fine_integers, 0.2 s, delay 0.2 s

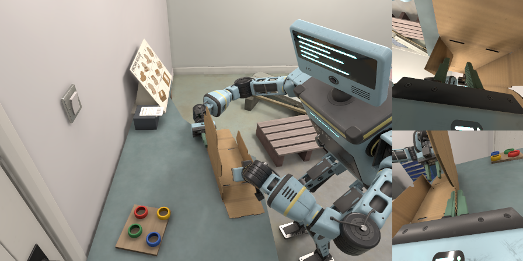R 588 -204 50, 16 98 -12, 99 -17 -3, 2. L 518 -4 47, -13 -69 -71, 98 -17 -1, 37. Base. Camera 906 652 864, -23 -74 -63, -95 31 -2
58842,-20402,4968,-14376,-11780,-12410,242,51784,-360,4745,19359,16294,-8020,3665,0,0,0

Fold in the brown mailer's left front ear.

58915,-20370,4942,-14419,-11800,-12476,356,52628,689,4736,19329,16289,-8026,3667,-7,5,-2
